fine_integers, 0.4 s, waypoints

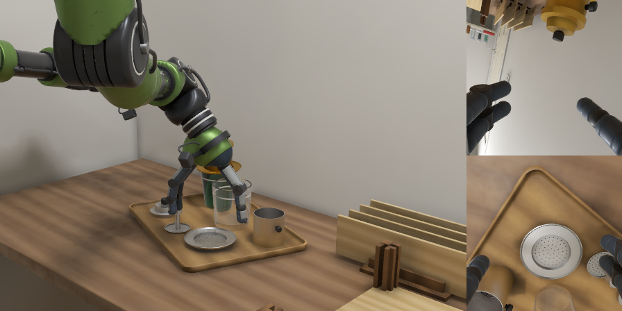R 481 -63 82, 0 0 -100, -31 95 0, 114, tips 0 -66 146, 12 65 147, -12 65 147. L 634 135 245, 40 -90 -17, 89 43 -16, 68, tips 0 43 146, 12 -42 147, -12 -42 147. Base. Camera -383 -857 532, 73 62 -28, 65 -76 1
48134,-6293,8227,-4994,31006,-7,11367,0,-6613,14555,1151,6464,14661,-1152,6464,14661,63378,13459,24520,8760,16219,-9447,6750,0,4271,14553,1152,-4189,14671,-1151,-4190,14671,0,0,0

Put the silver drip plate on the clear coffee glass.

49253,-5549,8902,-10039,29782,-6,11379,0,-6590,14497,1152,6500,14653,-1151,6500,14653,63398,13440,24516,8758,16224,-9444,6804,0,4313,14589,1152,-4227,14692,-1152,-4227,14692,-41,-22,1
